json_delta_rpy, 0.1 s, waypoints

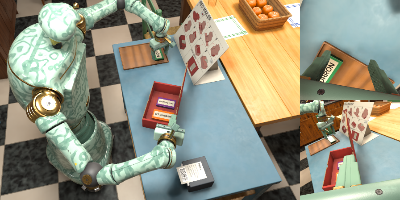R 598 -191 272, 15 95 -27, 99 -16 0, 0. L 511 321 109, 0 -1 -100, -79 -61 1, 73. Base. Camera 558 -774 1213, -6 58 -82, 100 9 -1

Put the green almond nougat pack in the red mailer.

{"right": {"position": {"x": 0.4, "y": 0.5, "z": 0.1}, "rotation": {"roll": -0.5, "pitch": 0.4, "yaw": -0.7}}, "left": {"position": {"x": -22.1, "y": 106.5, "z": -20.8}, "rotation": {"roll": 0.6, "pitch": 0.2, "yaw": -17.8}}, "base": {"forward": 0.0, "left": -0.4, "turn_left": 0.0}}
